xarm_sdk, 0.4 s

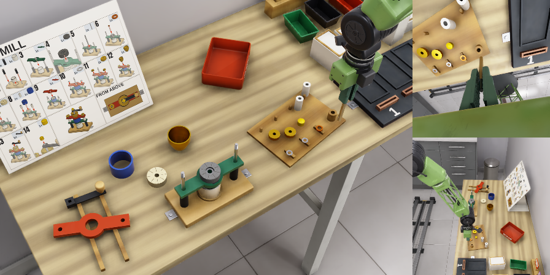R 712 -228 101, 0 0 -100, -46 -89 0, 8. Base. Camera 576 704 1099, 30 -53 -79, -87 -50 1
arm.set_servo_cartesian([712.2, -228.4, 100.8, -179.9, 0.2, -27.4])
arm.set_gripper_position(68)
base.move(0.0, 0.0, 0.0)

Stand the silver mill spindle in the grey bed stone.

arm.set_servo_cartesian([725.6, -203.2, 162.3, -180.0, 0.1, -33.3])
arm.set_gripper_position(0)
base.move(0.1, 0.0, 0.0)
